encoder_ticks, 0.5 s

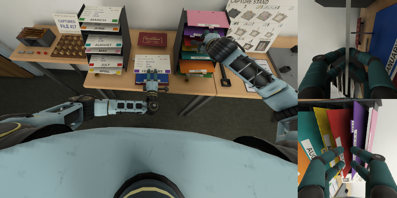R joints 45 54 -53 113 14 -65 64, 621 -255 230, 86 -10 -50, 49 -6 87, 12, tips 19 -14 131, 19 14 131, -19 14 131, -19 -14 131. L joints 35 16 -93 90 -57 -86 106, 501 8 110, 100 4 2, 2 -1 -100, 0, tips 19 8 130, 19 -8 130, -19 -9 130, -19 8 130. Torso joints 699. Base. Head 4 67. Camera 112 2 615, 39 3 -92, 6 -100 0
2555,2659,1450,3329,2210,1312,2774,12,19,-14,131,19,14,131,-19,14,131,-19,-14,131,2448,2228,994,3068,1403,1074,3249,0,19,8,130,19,-8,130,-19,-9,130,-19,8,130,699,0,0,2048,2089,2808

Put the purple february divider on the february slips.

2554,2659,1450,3329,2210,1312,2775,12,19,-14,131,19,14,131,-19,14,131,-19,-15,131,2434,2216,993,3029,1401,1088,3273,0,19,-2,125,19,19,111,-19,18,112,-19,-11,121,699,0,0,2048,2089,2808
